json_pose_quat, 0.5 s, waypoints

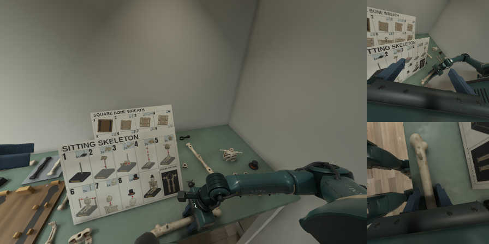R 284 -82 15, -2 43 -90, 100 4 0, 40. L 343 230 395, 42 -79 -45, -73 -59 35, 110. Base. Camera 116 -22 569, 81 -21 -55, -25 -97 0
{"right": {"position": [0.284, -0.082, 0.015], "rotation": [0.156, -0.674, -0.706, -0.152], "gripper": 0.040}, "left": {"position": [0.343, 0.230, 0.395], "rotation": [0.354, 0.803, -0.283, 0.387], "gripper": 0.110}, "base": [0.000, 0.000, 0.000]}

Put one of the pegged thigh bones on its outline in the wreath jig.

{"right": {"position": [0.284, -0.082, 0.014], "rotation": [0.156, -0.674, -0.705, -0.153], "gripper": 0.000}}
